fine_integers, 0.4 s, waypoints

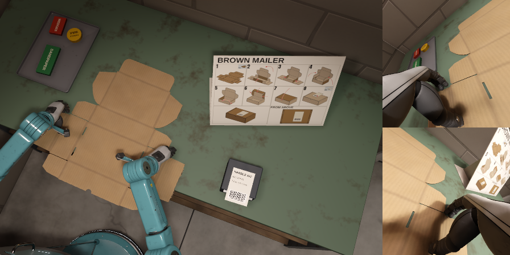R 540 -141 840, -10 4 -99, 91 -41 -11, 73, tips 15 3 125, 21 90 125, 4 91 125. L 554 243 840, -10 -4 -99, -93 -34 11, 73, tips 15 -3 124, 21 -91 125, 4 -92 125. Base. Camera 324 -338 2173, 27 10 -96, 36 -93 0
53965,-14073,83964,-25604,-16564,887,7284,1542,300,12478,2120,9040,12537,422,9129,12550,55408,24320,83966,24949,-17506,-948,7293,1519,-327,12435,2110,-9084,12532,406,-9155,12536,0,0,0

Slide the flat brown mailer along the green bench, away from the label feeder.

54070,-14347,84469,-25518,-16518,1007,7223,1552,296,12479,2081,9059,12557,423,8898,12447,55318,24306,84457,24912,-17419,-1062,7254,1532,-311,12433,2114,-9103,12528,422,-9053,12554,1,-39,1
